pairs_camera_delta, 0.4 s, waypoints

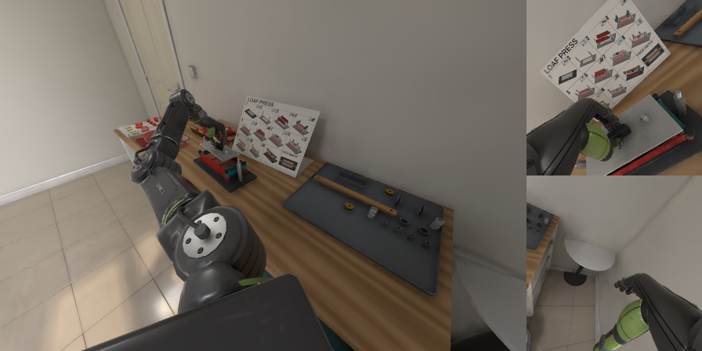R 340 270 -137, 0 80 60, 94 -20 26, 96, tips 15 -12 123, 21 106 124, 4 106 125, -13 107 122, -28 104 102. L -196 -133 772, -2 80 60, -73 40 -56, 9, tips 15 -34 124, 24 -58 125, 6 -58 125, -10 -43 56, -22 -42 51. Base. Head 71 37. Camera 497, 0 -80 -61

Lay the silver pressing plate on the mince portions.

R: position x=+0 y=+0 z=+0 rotation rx=+0.0 ry=+0.0 rz=-0.1 thumb thumb_x=+0 thumb_y=+0 thumb_z=+0 | L: position x=+0 y=+19 z=+14 rotation rx=+0.1 ry=+0.1 rz=-0.1 grip=-9 thumb thumb_x=+2 thumb_y=-20 thumb_z=-8 index index_x=-2 index_y=+11 index_z=-4 middle middle_x=-1 middle_y=+10 middle_z=-5 ring ring_x=+0 ring_y=+0 ring_z=+0 little little_x=+1 little_y=+1 little_z=+1 | base forward=+0 left=+0 turn_left=+0.0
